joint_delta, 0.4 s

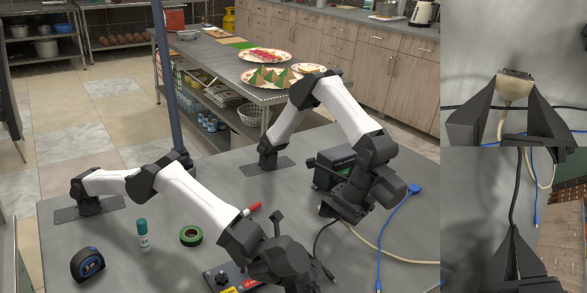R joints 33 68 44 21 50 74, 515 167 39, 12 84 -52, 32 46 83, 3. L joints -4 31 85 76 87 15, 374 304 48, -19 -7 -98, -33 94 0, 53. Camera 942 -262 679, -79 34 -50, 39 92 0

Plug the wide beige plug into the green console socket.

R500500500500500500497 L426553434582531317490
